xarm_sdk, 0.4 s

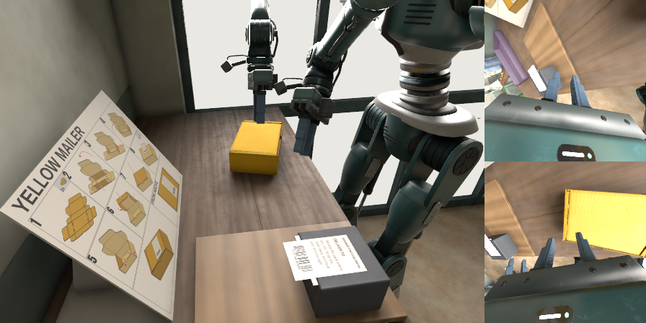R 463 -46 978, 11 27 -96, -16 -94 -29, 40. L 427 133 973, 41 46 -79, -71 -38 -60, 22. Base. Camera 709 635 1296, -23 -81 -53, -96 29 -3
right.set_servo_cartesian([463.4, -46.0, 978.5, -163.2, -3.1, -10.8])
right.set_gripper_position(311)
left.set_servo_cartesian([426.8, 133.3, 973.1, -142.8, 9.6, -54.4])
left.set_gripper_position(172)
base.move(0.0, 0.0, 0.0)

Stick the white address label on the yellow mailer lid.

right.set_servo_cartesian([468.6, -96.5, 981.4, -172.5, -7.5, -19.6])
left.set_servo_cartesian([484.3, 208.9, 953.6, -123.7, 7.3, -28.9])
base.move(0.0, 0.1, 0.0)
